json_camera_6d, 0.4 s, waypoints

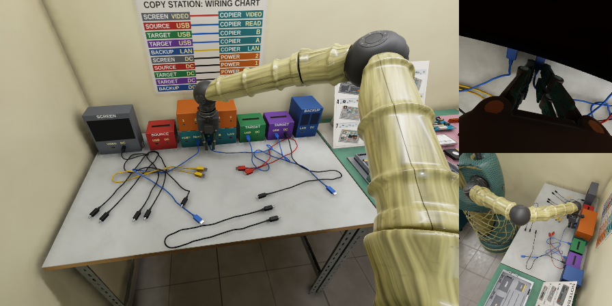R -83 -41 925, -1 70 72, 99 -9 10, 15. Base. Head -18 40. Camera 1412, 0 -77 -64
{"arm": {"position": [-0.083, -0.041, 0.925], "rotation": [-0.134, -0.714, 0.688, 0.991, -0.087, 0.103], "gripper": 0.015}, "base": [0.000, 0.000, 0.000], "head": [-0.320, 0.699]}

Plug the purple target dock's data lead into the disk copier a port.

{"arm": {"position": [-0.086, -0.049, 0.934], "rotation": [-0.134, -0.731, 0.669, 0.991, -0.084, 0.107], "gripper": 0.005}, "base": [0.000, 0.000, 0.000], "head": [-0.320, 0.699]}
